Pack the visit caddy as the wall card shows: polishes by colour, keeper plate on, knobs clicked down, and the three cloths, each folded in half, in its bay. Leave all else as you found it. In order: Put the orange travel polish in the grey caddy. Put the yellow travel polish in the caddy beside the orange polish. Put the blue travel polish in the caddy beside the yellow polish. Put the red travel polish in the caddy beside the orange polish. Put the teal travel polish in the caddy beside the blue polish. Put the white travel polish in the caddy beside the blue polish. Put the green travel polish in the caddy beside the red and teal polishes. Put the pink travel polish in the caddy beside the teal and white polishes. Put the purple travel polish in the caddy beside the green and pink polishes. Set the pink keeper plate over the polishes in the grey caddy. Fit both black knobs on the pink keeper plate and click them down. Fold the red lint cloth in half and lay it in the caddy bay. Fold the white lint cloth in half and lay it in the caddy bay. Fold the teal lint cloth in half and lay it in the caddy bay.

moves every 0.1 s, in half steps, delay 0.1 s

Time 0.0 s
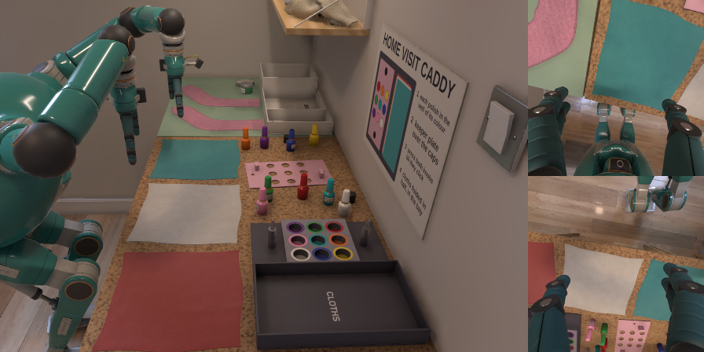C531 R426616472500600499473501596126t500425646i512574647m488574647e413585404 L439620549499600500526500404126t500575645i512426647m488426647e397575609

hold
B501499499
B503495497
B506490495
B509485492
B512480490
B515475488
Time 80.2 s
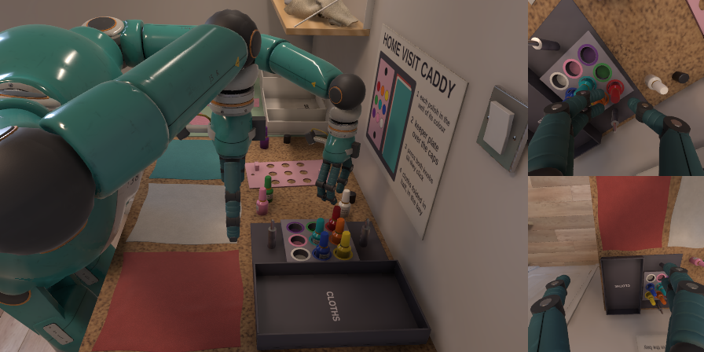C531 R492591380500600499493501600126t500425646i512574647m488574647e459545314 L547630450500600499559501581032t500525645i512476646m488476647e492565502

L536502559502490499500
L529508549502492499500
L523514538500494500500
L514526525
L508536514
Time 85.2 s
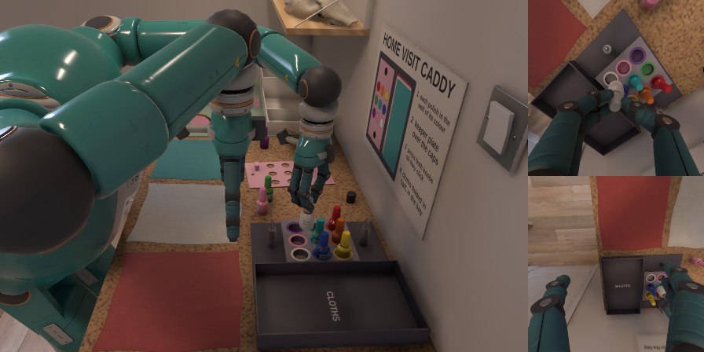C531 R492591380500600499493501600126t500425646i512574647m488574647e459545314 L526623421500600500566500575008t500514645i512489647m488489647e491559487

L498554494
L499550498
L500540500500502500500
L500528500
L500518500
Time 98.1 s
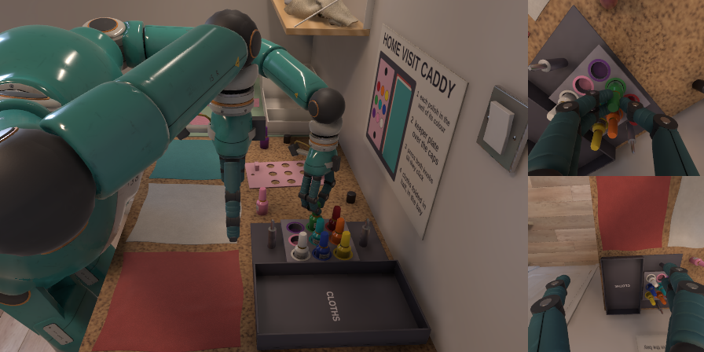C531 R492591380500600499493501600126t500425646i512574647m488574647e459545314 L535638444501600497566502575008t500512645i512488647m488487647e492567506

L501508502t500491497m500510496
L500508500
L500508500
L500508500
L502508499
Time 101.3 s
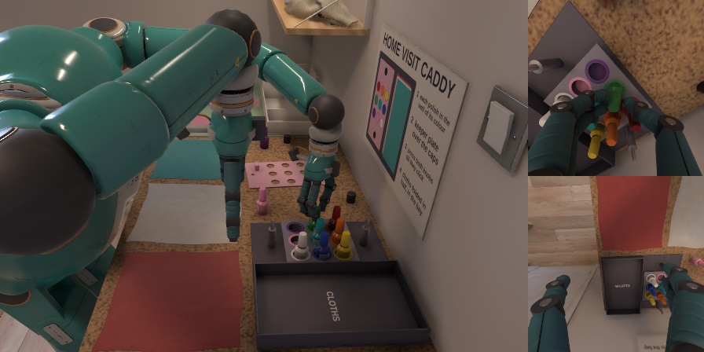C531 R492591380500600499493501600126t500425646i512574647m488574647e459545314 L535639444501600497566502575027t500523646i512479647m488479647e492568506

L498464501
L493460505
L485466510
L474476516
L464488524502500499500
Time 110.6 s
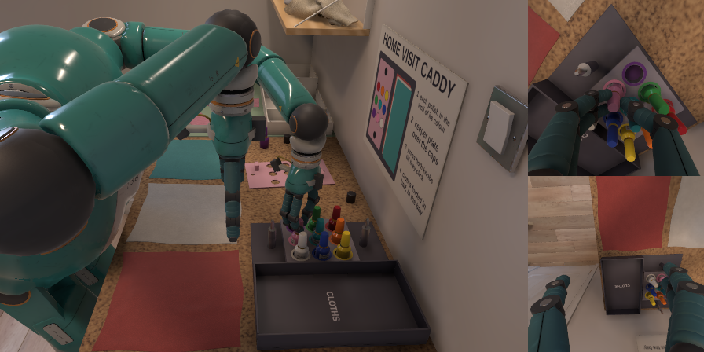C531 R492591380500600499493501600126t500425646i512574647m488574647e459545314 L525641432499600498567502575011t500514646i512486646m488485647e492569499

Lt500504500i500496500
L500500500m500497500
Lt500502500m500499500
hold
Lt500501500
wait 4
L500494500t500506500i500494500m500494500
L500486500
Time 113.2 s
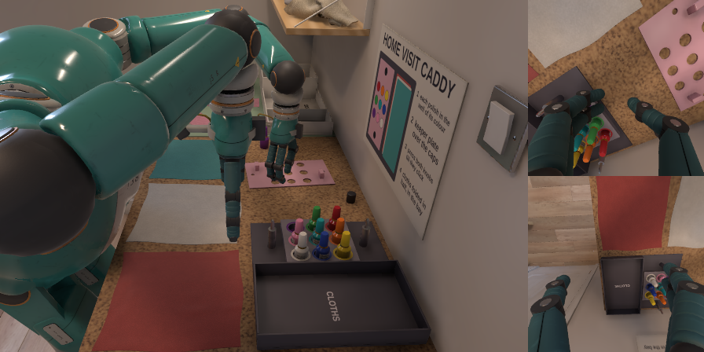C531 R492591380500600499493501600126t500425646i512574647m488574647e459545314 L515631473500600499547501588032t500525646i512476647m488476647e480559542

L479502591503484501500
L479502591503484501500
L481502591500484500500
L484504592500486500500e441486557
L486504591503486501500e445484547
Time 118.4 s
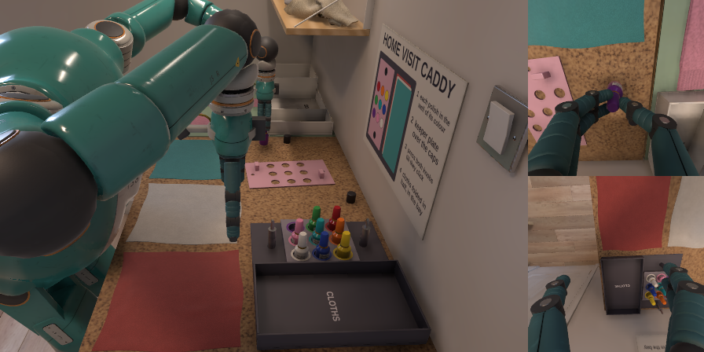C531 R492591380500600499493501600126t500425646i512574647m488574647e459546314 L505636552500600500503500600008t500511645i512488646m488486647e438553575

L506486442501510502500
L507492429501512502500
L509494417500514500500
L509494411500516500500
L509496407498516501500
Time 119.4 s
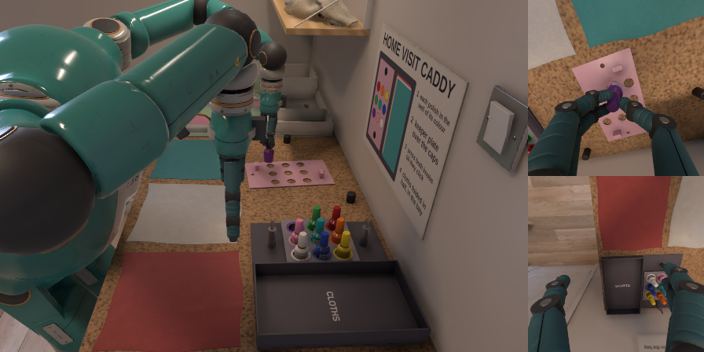C531 R492591380500600499493501600126t500425646i512574647m488574647e459545314 L510632507500600500529500596008t500511645i512488646m488486647e462556562

L512494410500516500500
L514496409498516501500
L516498408499518498500
L519500409499518498500e553504432
L519500409500520500500
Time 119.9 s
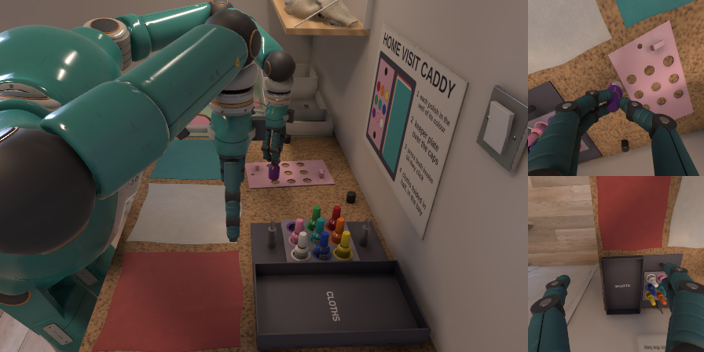C531 R492591380500600499493501600126t500425646i512574647m488574647e459545314 L514631482500600500544500590008t500511645i512488646m488486647e477558546

L521500410500520500500
L521500410500518500500
L522500412500518500500
L521500415497518499500
L519502420497518499500
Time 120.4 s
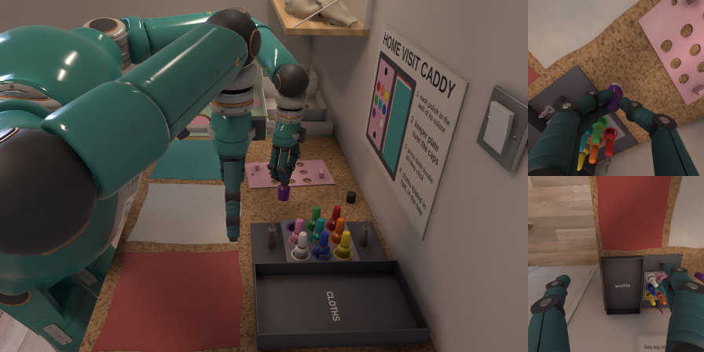C531 R492591380500600499493501600126t500425646i512574647m488574647e459545314 L519631458499600500559500581008t500511645i512488646m488486647e488561525

L517504432500516500500
L515506443500512500500
L513510456499506498500
L514512469499502498500
L510512481
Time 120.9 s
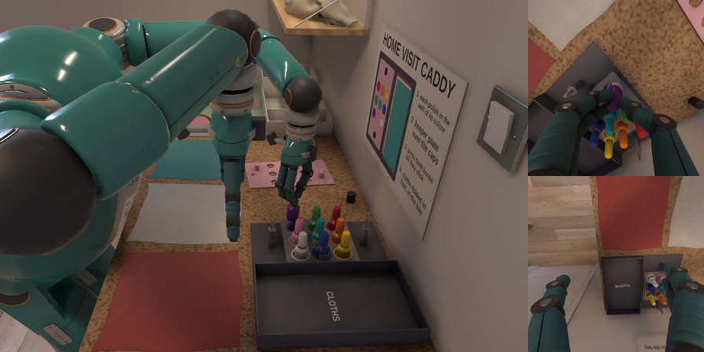C531 R492591380500600499493501600126t500425646i512574647m488574647e459545314 L523633444500600500566500575008t500511645i512488646m488486647e492563511

L505508490
L502504495
hold
hold
hold
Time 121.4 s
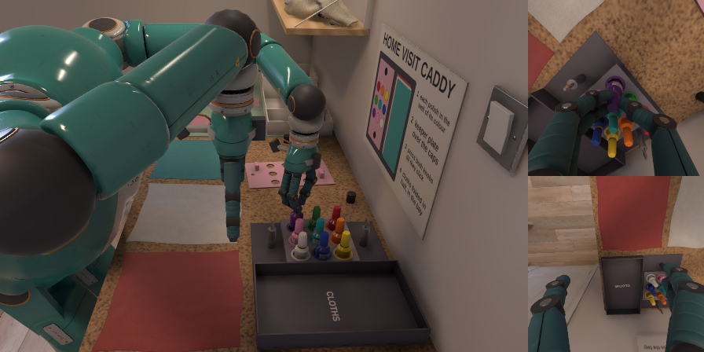C531 R492591380500600499493501600126t500425646i512574647m488574647e459545314 L524635443500600500566500575008t500511645i512488646m488486647e492564509

L499502503
L500502504495500498500
L500504506493500498500m500510496
L500504504495500498500
L501506502
L500506500
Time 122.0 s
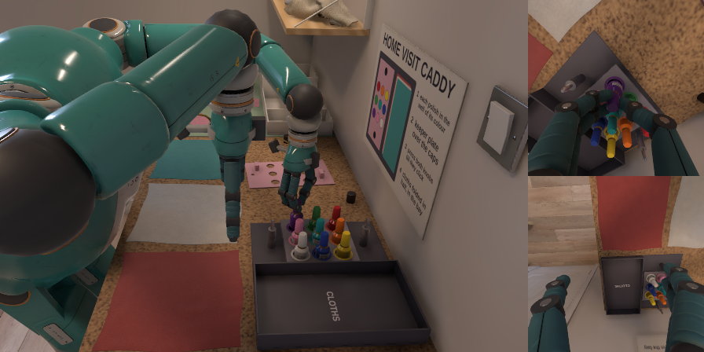C531 R492591380500600499493501600126t500425646i512574647m488574647e459545314 L524636444502600496566502575007t500511645i512488646m488486647e491565512

L500508500
L500508500
L500508500
L500508500
L500508500
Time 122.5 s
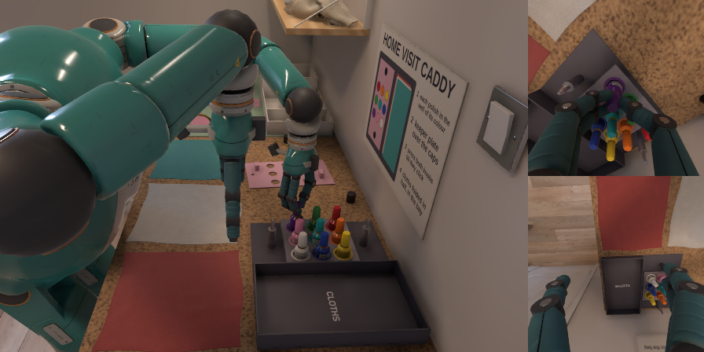C531 R492591380500600499493501600126t500425646i512574647m488574647e459545314 L524638444501600496566502575007t500511645i512488646m488486647e491566512

L500508500
L500508500
L500508500
L500508500
L500508500
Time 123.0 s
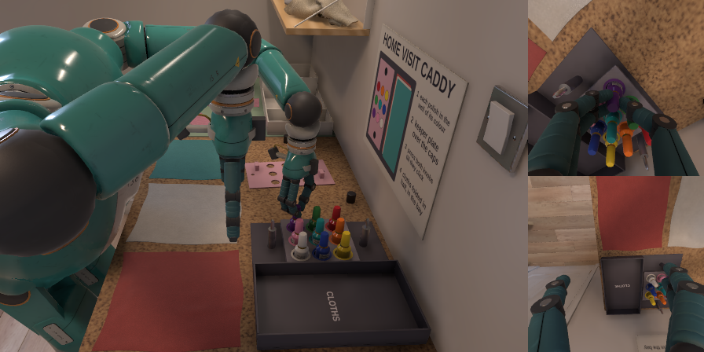C531 R492591380500600499493501600126t500425646i512574647m488574647e459545314 L524640444501600496566502575007t500511645i512488646m488486647e491568512

hold
L500502500
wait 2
L500502500t500495498i500503499m500505498
Lt500500501i500500501m500501500
Lt500502500i500499500m500498500
Lt500503500i500497500m500497500
Lt500504499i500496499m500496499
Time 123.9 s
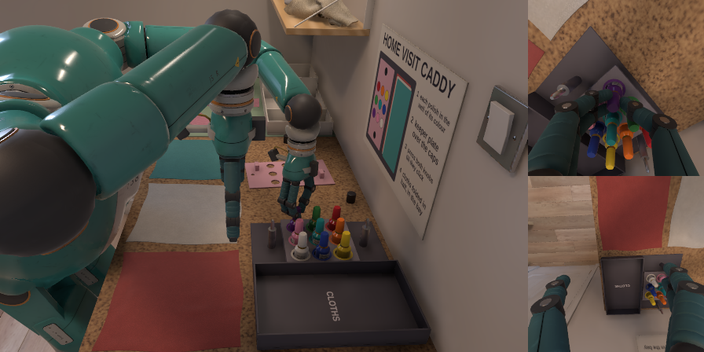C531 R492591380500600499493501600126t500425646i512574647m488574647e459545314 L524641444501600496566502575011t500514646i512487646m488485647e491568512

Li500495500m500496500
Lt500503500i500497500
Lt500503500m500500501
Lm500501500
Lm500501500
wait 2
R503502503500502500500t500508500i500492500m500492500 L500494500t500505500i500494501m500495500
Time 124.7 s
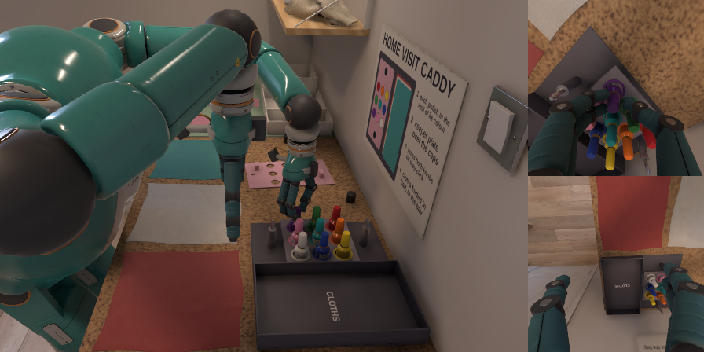C531 R492591380500600499493501600126t500425646i512574647m488574647e459545314 L524641444501600496566502575020t500519645i512483646m488482647e491568512

R508506505500506500500t500512500i500488500m500488500 L500486500
R516510509502512499500t500511500i500489500m500489500 L500472500
R526514511502516499500t500509499i500490499m500490499 L498462501i500498500
R534520517501522497500t500507500i500489500m500489500 L496464506500502500500
R541526523501528497500t500506500i500489500m500489500 L493472509
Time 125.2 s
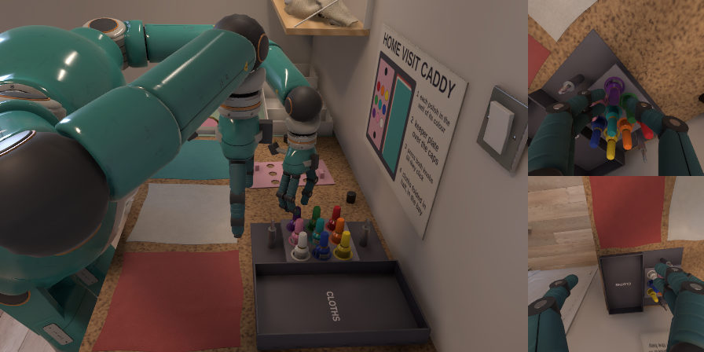C531 R497594382501600500506500600099t500440646i512557647m488557647e464547317 L524634444502600496566502575030t500524645i512477647m488477647e491564513

R549528526503532497500t500506500i500488500m500488500 L487480516501508502500
R553528527503536497500t500507500i500489500m500489500 L482486520501516502500
R554530529503538497500t500507500i500489500m500489500 L474494527503524501500e493486531
R551530532503536497500t500508500i500488500m500488500 L468500534503528501500
R550530534503536497500t500508500i500488500m500488500 L464502540503532501500
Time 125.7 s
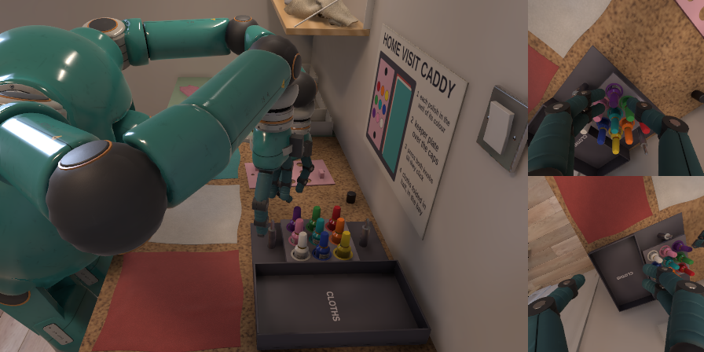C531 R511602390503600502537497593073t500450646i512540647m488540647e474552324 L518631450500600497578502563030t500524645i512477647m488477647e490561520

R547526538503534497500t500509500i500488500m500488500 L461504543503534501500
R541524535503532497500t500509500i500488500m500488500 L463506542503534501500
R538520537503528497500t500509500i500493500m500493500e530508533 L466508541503530501500
R537522541504526499500t500512500i500494500m500494500e532510539 L472508534502526499500
R541522551506526498500t500512500i500496500m500496500e534512545 L479510529502522499500
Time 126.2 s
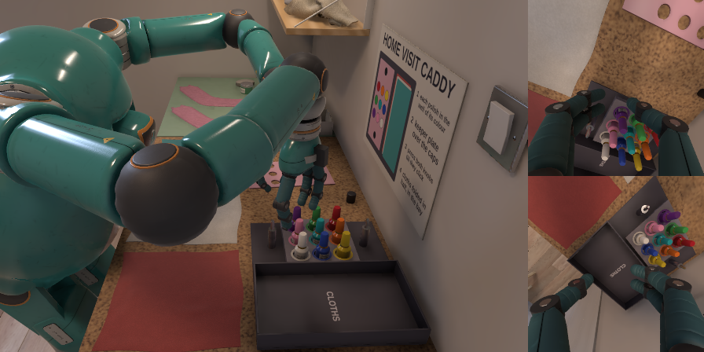C531 R521608399506600503560494580047t500462646i512527647m488527647e483556333 L509632460500600499592501540030t500524645i512477647m488477647e486560531

R545526562506530498500t500512500 L481514529503518501500
R549526571505532496500t500509498i500491498m500491498 L482518532501516502500
R545526579505534496500t500504500i500499500m500499500 L482524537500518500500
R542522582506534498500t500502500 L483530539500520500500
R541520585506534498500 L488530535500518500500
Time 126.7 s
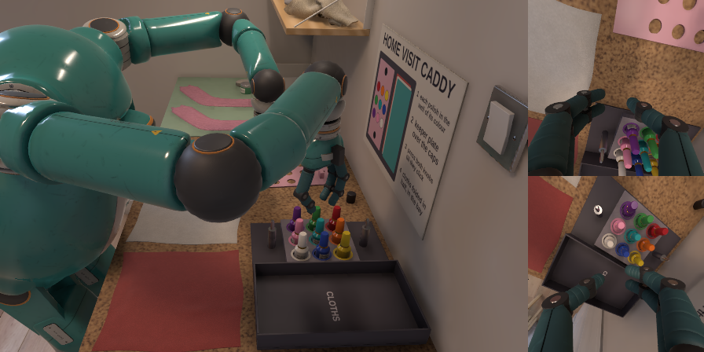C531 R533615418509599506580489558027t500476645i512520646m488520646e494561351 L504637469500600499597500523030t500524645i512477647m488477647e482562539

R541522585505534496500 L492526529500514500500
R540524583505534496500 L495518519500508500500
R538526582506532498500e517510583 L496510512500506500500
R532530582506530498500
R527538582505526496500
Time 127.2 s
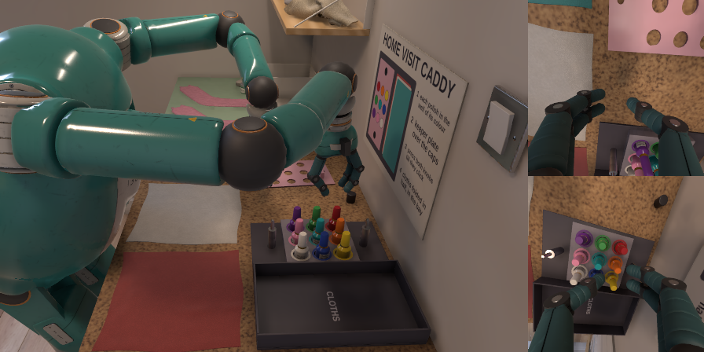C531 R545622443512599507595486528029t500476646i512523647m488523647e500565374 L502642475500600499599500513030t500524645i512477647m488477647e479564543

R519548576505518496500
R511550568503512497500
R506548560504510499500
R502542551502508499500 L500500500
R501534540502504499500
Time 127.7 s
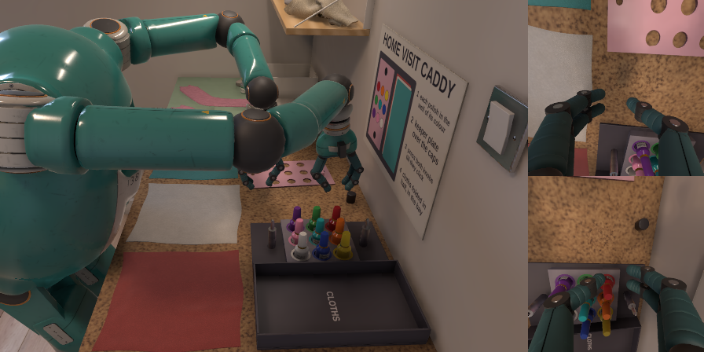C531 R548634459514599508598485515029t500476646i512523647m488523647e499573393 L502642475500600499599500513030t500524645i512477647m488477647e479564543

R501526532501504497500
R502518521
R501510513
R500504506
R501502502
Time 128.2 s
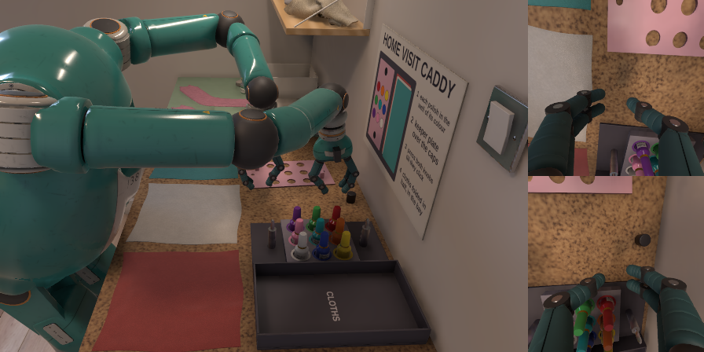C531 R548639466515598508598484513029t500476646i512523647m488523647e498575399 L502642475500600499599500513030t500524645i512477647m488477647e479564543

hold
hold
hold
B500503500
B500509500
B500515500
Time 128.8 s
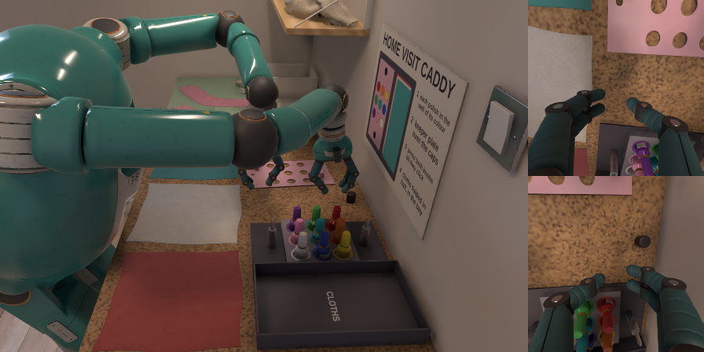C531 R548639467515598508598484513029t500476646i512523647m488523647e498575401 L502642476500600500599500513030t500524645i512477647m488477647e479564545

B500521500
R499500503 B500526499
B500530499
B500533500
B500535500
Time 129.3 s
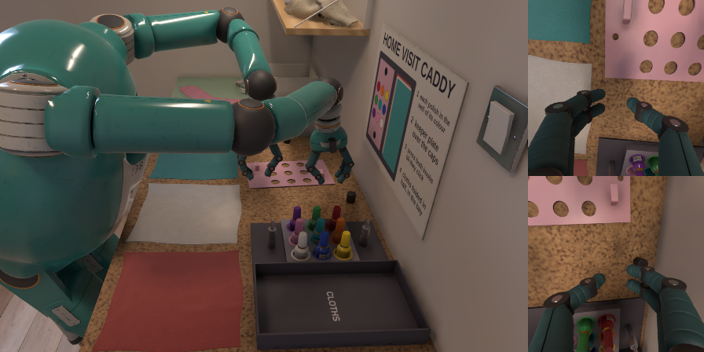C531 R547639481515598508598484513029t500476646i512523647m488523647e497575415 L501642490500600500599500513030t500524645i512477647m488477647e478564559

B500536499
B500535499
B499533500
B499531500
B500527499
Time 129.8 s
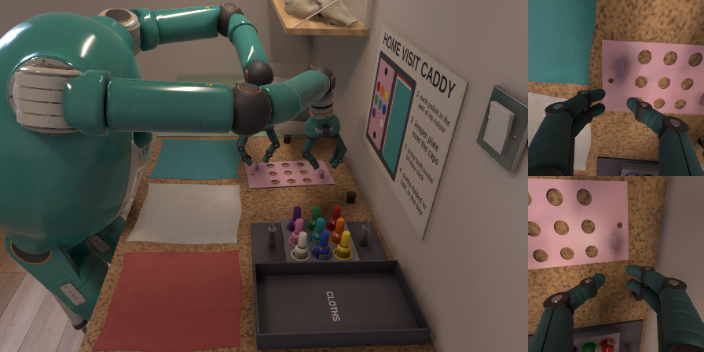C531 R545639501516598508598484513029t500476646i512523647m488523647e495575433 L500642510500600499599500513030t500524645i512477647m488477647e477564577

B500522499
B500517500
B500511500
hold
hold
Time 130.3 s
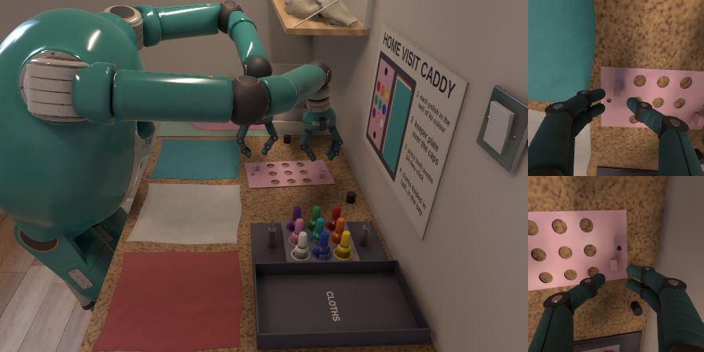C531 R545639507516598508598484513029t500476646i512523647m488523647e495575441 L499642517500600499599500513030t500524645i512477647m488477647e477564585

hold
R500504500 L500502500 B500500500
R501508502 L501506502
R503516503 L501514502
R505522502 L502518499
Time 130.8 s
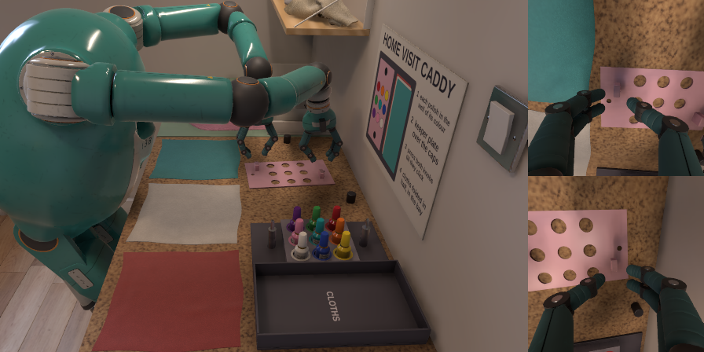C531 R546642507515598508598484513029t500476646i512523647m488523647e494576441 L500644516500600499599500513030t500524645i512477647m488477647e477565585

R504530500 L502524499502498499500
R503536503 L503528501
R503536503 L501530502
R503532501 L501526502
R500528500 L500522500
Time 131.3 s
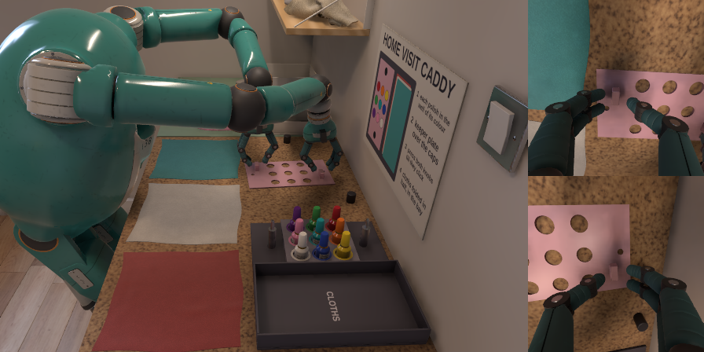C531 R546650508515599508598484513029t500476646i512523647m488523647e493581444 L500650516500600500599500514030t500524645i512477647m488477647e477569584

R500522500 L500518500
R500514500 L500510500
R500508500 L500506500
R500504500
hold
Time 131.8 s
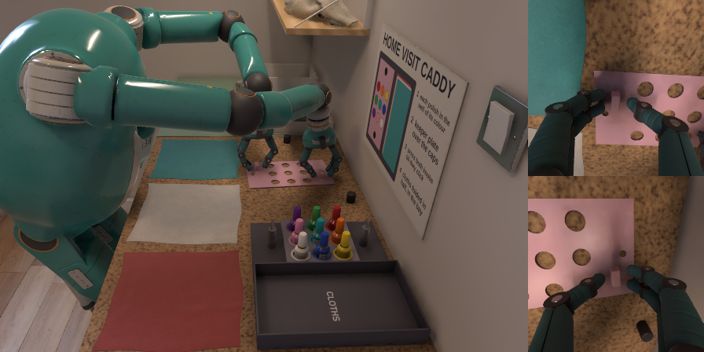C531 R546653508515598508598484513029t500476645i512523647m488523647e492583445 L500653516500600500599500514030t500524645i512477647m488477647e477571583

hold
Rt500505500i500495500m500495500 Lt500495500i500505500m500505500
R499502503 L499500503
Rt500505500i500494500m500494500 Lt500495500i500505500m500505500
Rt500505500i500494500m500494500 Lt500495500i500506500m500506500
Rt500505500i500494500m500494500 Lt500495500i500505500m500505500
Rt500505500i500494500m500494500 Lt500495500i500506500m500506500
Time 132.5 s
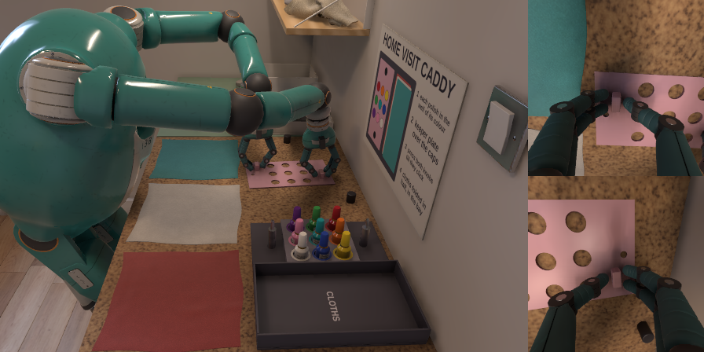C531 R546653508515598508598484513014t500484645i512515647m488515647e492583445 L500653517500600500599500514015t500516645i512484647m488484647e477571584

Rt500505500i500494500m500494500 Lt500495500i500506500m500506500
Rt500505500i500499499m500499499 Lt500495500i500506500m500506500
Rt500503498i500496498m500496498 Lt500498499i500503499m500503499
Rt500509496i500492496m500492496 Lt500492496i500507497m500507497
Rt500514493i500487495m500487495 Lt500486493i500511495m500511495
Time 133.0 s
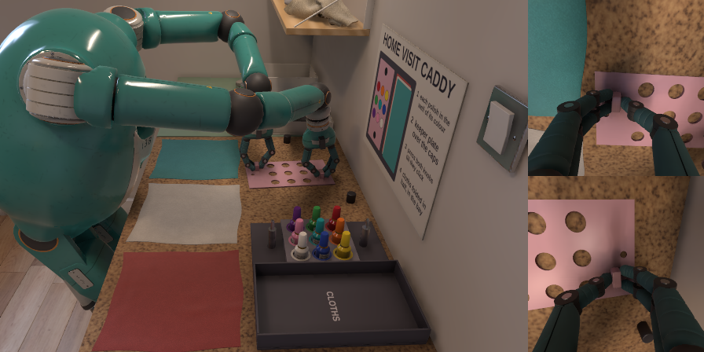C531 R546653508515598508598484513008t500487645i512512647m488512647e492583445 L500653517500600500599500514008t500513645i512488647m488488647e477571584

Rt500515493i500486494m500486494 Lt500484492i500512494m500512494
Ri500487495m500487495 Li500513494m500513494
Lt500484493
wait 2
R500496500 L501496497
R500490500 L501490497
R499482498 L500482500
R499476498 L500476500
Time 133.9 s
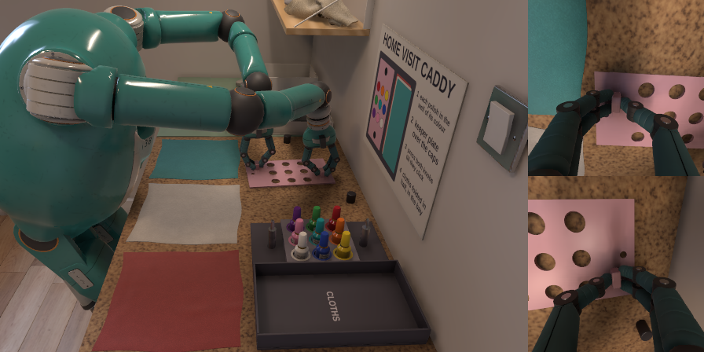C531 R546651508515598508598484513006t500488645i512512646m488512646e492582444 L500651517500600500599500514007t500512645i512489646m488489646e477570584

R499466498 L500466496
R500460496 L502458493
R500454489 L502454489
R502452482e511470472 L502452482
R504456471e512470463 L504454473e511472479
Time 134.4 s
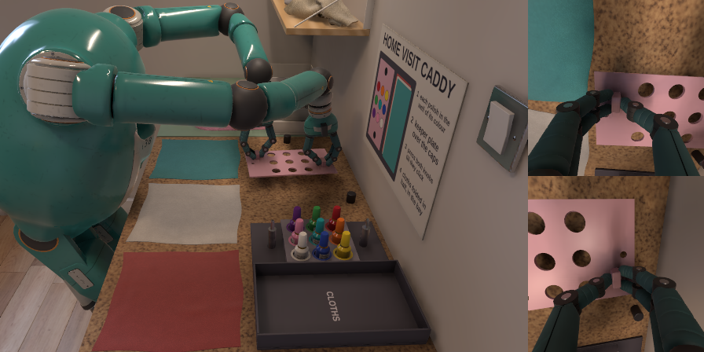C531 R547641505516598508598483513006t500488645i512512646m488512647e495576440 L500640514500600500599500514007t500512645i512489646m488489646e478564583

R505462462 L505460464500502500500
R507468452501502502500 L508468454
R509476445 L510476447500502500500
R509482439500502500500 L510482443
R509484434500502500500 L511484438500502500500
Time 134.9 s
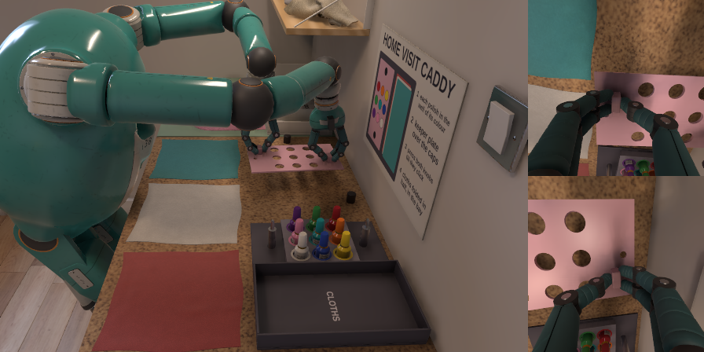C531 R549632491516598508598484511006t500488645i512512646m488512646e497572427 L502632500500600500599500512007t500512645i512489646m488489646e483561573

R511486434500502500500 L512484436
R511486434500502500500 L512484436500502500500
R510488432500502500500 L511486438
R510488432500502500500e494488445 L510488436499504498500
R510490432500504500500e491488450 L510490436
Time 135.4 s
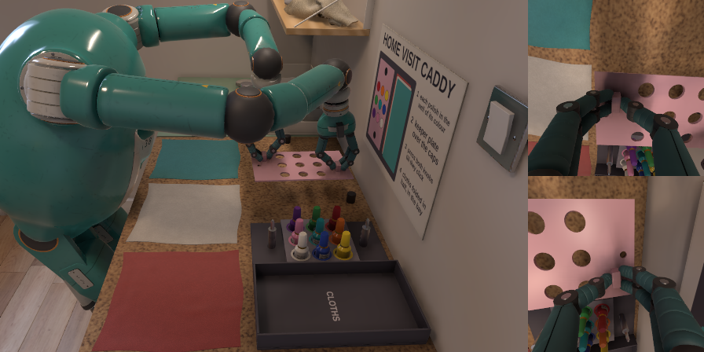C531 R551629474516598508598484510006t500488645i512512646m488511646e496570411 L505629485500600500600500510007t500512645i512489646m488489646e488560556

R511492434e490492450 L512492436
R510496432e488496451 L511494434500502500500
R508500433e488498453 L509498434
R510496432500502500500 L511496434
R508500433 L510500436
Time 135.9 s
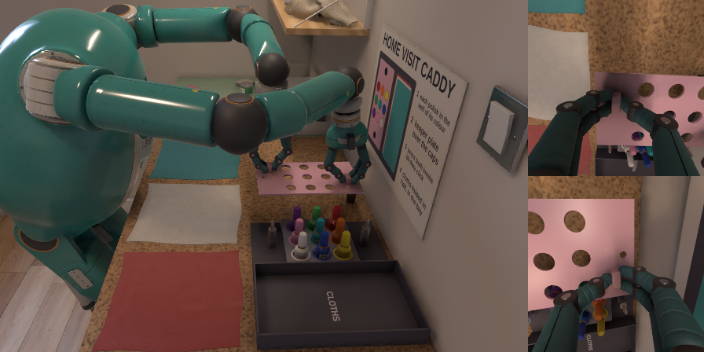C531 R554628456516598508598484508006t500488645i512512646m488512647e493569398 L508627467500600501600500508007t500512645i512489646m488489646e489561538

R510500432500502500500 L512500436499502498500
R510502432 L512500436
R509502434500502500500 L510502436499502498500
R510500436 L509500439
R508502443500502500500 L509500445
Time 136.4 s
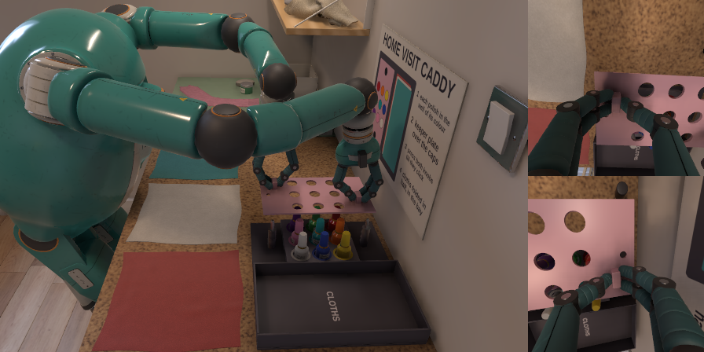C531 R557628436516598508598484506006t500488645i512512646m488511646e489569388 L511628448500600501600500507007t500512645i512489646m488489646e487562520

R508502450 L507502452498502501500
R505506457 L506506459
R505510464 L504508466
R503512473 L503510473
R502512482e495498493 L501512480
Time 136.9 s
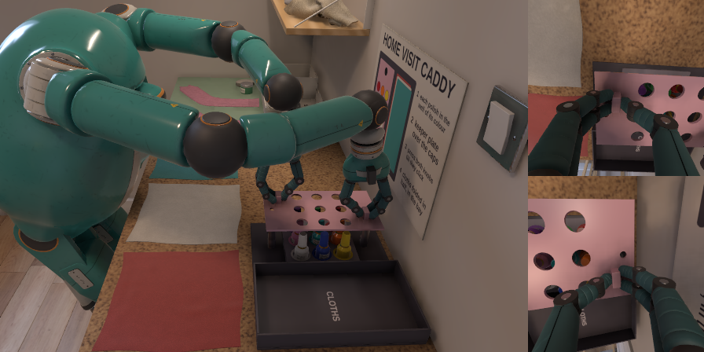C531 R558631427516598508598484506006t500488645i512512646m488511646e486570383 L512630439500600500600500506007t500512645i512489646m488489646e482564507

R502508489 L502510489
R502504493 L502506495
L499504498
hold
hold
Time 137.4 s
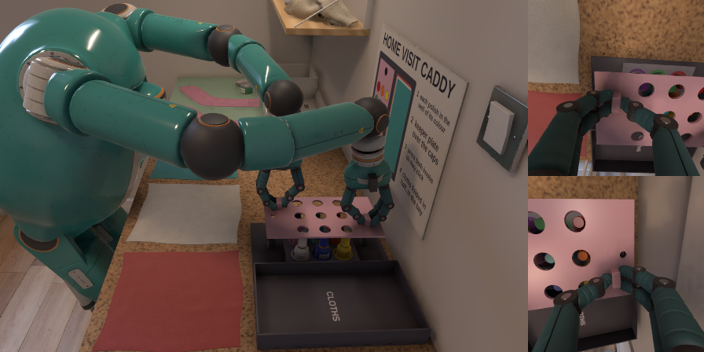C531 R558632425516598508599484506006t500488645i512512646m488511646e485570382 L513631438500600500600500506007t500512645i512489646m488489646e481565505

hold
R501502502 L500502500
L501504502
R500506500 L501506502
R500506500 L500506500
R500508500 L500508500
R500508500 L500508500
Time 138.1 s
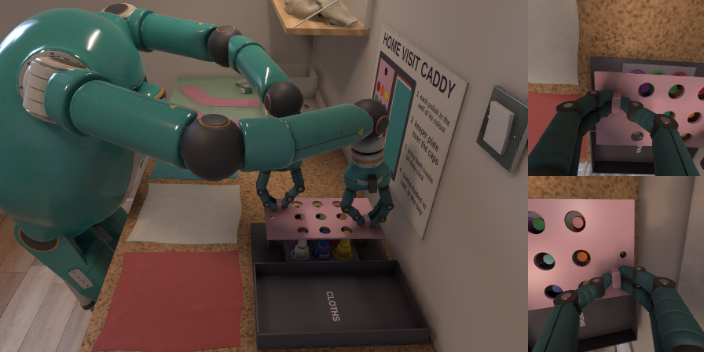C531 R559633425516598508598484506006t500488645i512512646m488511646e486571383 L513633438500600500600500506007t500512645i512489646m488489646e481566505

R500510500 L500510500
R500510500 L500510500
R500508500 L500508500
R500508500 L500508500
R500510500 L500508500
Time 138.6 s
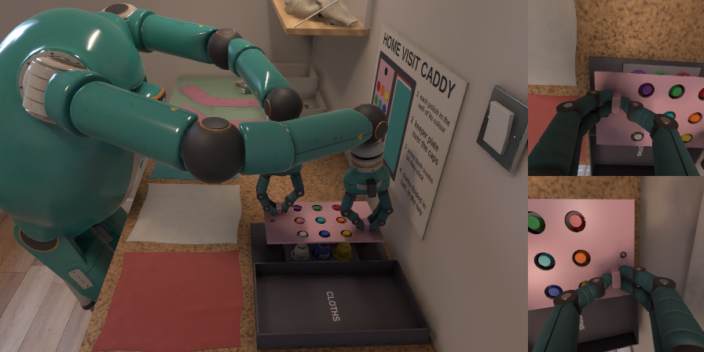C531 R559635425516598508598484506006t500488645i512512646m488511646e486572383 L513635438500600500600500506007t500512645i512489646m488489646e481568505

R500510500 L500508500
R500508500 L500508500
R500508500 L500510500
R500510500 L500510500
R500510500 L500508500
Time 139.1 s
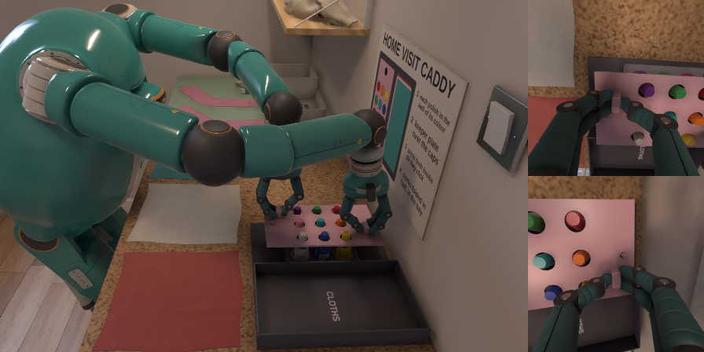C531 R559638425516598508598484506006t500488645i512512646m488511646e486574383 L513638438500600500600500506007t500512645i512489646m488489646e481569504

R500508500 L500508500
R500508500 L500508500
hold
hold
Rt500511495i500491496m500491496 L500502500t500488495i500509497m500509497
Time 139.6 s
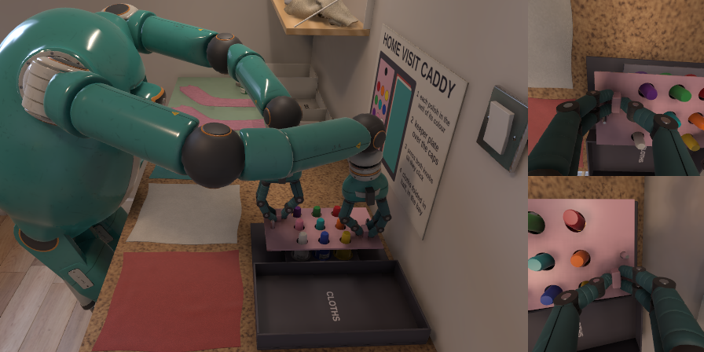C531 R559640425516598508598483506006t500488645i512512646m488511646e486574383 L513639438500600500600500506007t500512645i512489646m488489646e480570504

Rt500504499i500497499m500497499 Lt500496499i500503499m500503499
Rt500499500i500501500m500501500 Lt500501500i500499500m500499500
Rt500498500i500502500m500502500 Lt500502500i500498500m500498500
Rt500497500i500503500m500503500 Lt500503500i500497500m500497500
Rt500497500i500503500m500503500 Lt500503500i500497500m500497500
